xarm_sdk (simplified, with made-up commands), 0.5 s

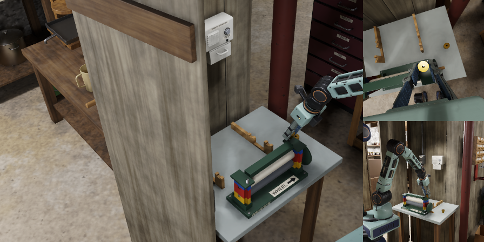R 506 -1 949, 40 6 -91, 15 -99 0, 31. Base. Camera -433 871 2114, 69 -32 -65, -48 -87 -8
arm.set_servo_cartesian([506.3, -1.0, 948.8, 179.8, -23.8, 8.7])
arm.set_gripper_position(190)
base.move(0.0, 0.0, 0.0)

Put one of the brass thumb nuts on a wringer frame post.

arm.set_servo_cartesian([504.4, 5.6, 948.4, 180.5, -23.2, -40.6])
arm.set_gripper_position(0)
base.move(0.0, -0.2, 0.0)
